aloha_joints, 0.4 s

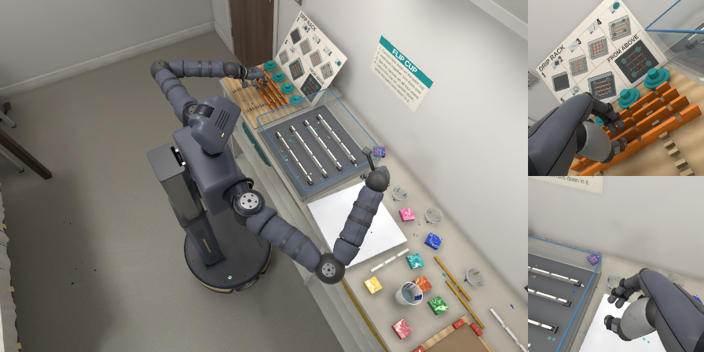R joints 85 71 -61 103 92 -76 48, 535 -308 218, -6 45 -89, 99 -11 -12, 18, tips 15 30 124, 23 63 126, 6 63 126, -10 40 66, -21 39 60. L joints 77 98 -84 122 59 -37 38, 485 424 81, 26 -2 -97, -96 4 -26, 13, tips 15 -33 124, 24 -61 126, 7 -61 125, -10 -40 66, -21 -39 59. Torso joints 629. Base. Camera -105 -642 1274, 24 43 -87, 87 -50 0
[1.348, 1.711, -1.461, 2.133, 1.029, -0.652, 0.667, 0.13, 0.015, -0.033, 0.124, 0.024, -0.061, 0.126, 0.007, -0.061, 0.125, -0.010, -0.040, 0.066, -0.021, -0.039, 0.059, 1.482, 1.246, -1.058, 1.797, 1.607, -1.324, 0.844, 0.19, 0.015, 0.030, 0.124, 0.023, 0.063, 0.126, 0.006, 0.063, 0.126, -0.010, 0.040, 0.066, -0.021, 0.039, 0.060, 0.629, 0.000, 0.000, 0.000]

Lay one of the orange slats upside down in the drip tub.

[1.321, 1.706, -1.492, 2.115, 0.976, -0.603, 0.697, 0.14, 0.015, -0.033, 0.124, 0.023, -0.061, 0.126, 0.007, -0.060, 0.125, -0.010, -0.040, 0.066, -0.021, -0.039, 0.059, 1.482, 1.246, -1.058, 1.797, 1.607, -1.324, 0.844, 0.19, 0.015, 0.030, 0.124, 0.023, 0.063, 0.126, 0.006, 0.063, 0.126, -0.010, 0.040, 0.067, -0.021, 0.039, 0.060, 0.629, 0.000, 0.000, 0.000]
